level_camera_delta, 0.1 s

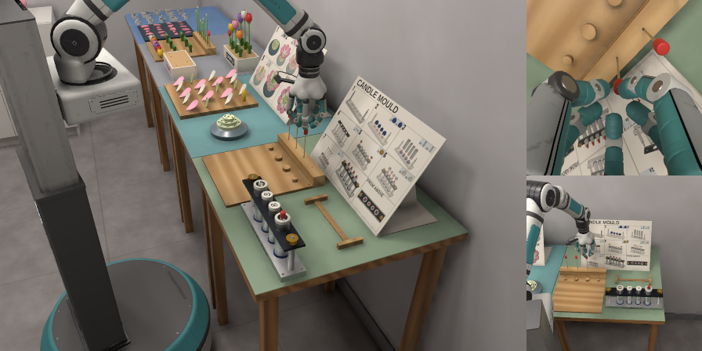R 126 641 1223, 0 100 0, 99 0 13, 24, tips 0 -20 147, 19 -6 147, 12 16 147, -12 16 146, -19 -6 146. Camera 799, 0 56 83, 100 0 0

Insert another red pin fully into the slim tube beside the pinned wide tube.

R501508506501500500499t500499499i500500500m501501500r500500500l500500500
